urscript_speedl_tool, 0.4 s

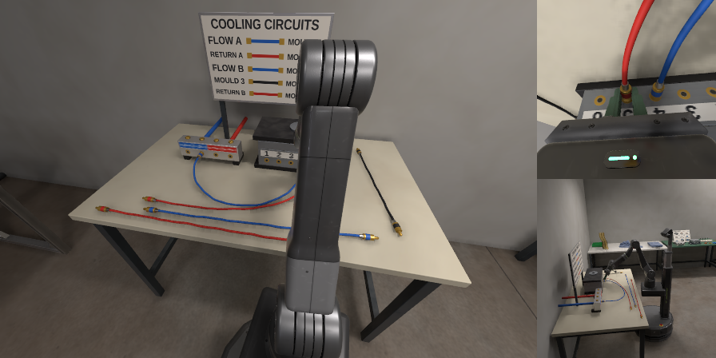R 201 514 693, 9 88 47, -98 0 18, 17. Base. Camera 571, 0 64 77, 100 0 0

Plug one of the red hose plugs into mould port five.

speedl(in_tool([0.004, 0.002, 0.000, 0.00, 0.00, 0.00]), a=5)
rq_move(255)
set_base([-0.001, 0.000, 0.000])
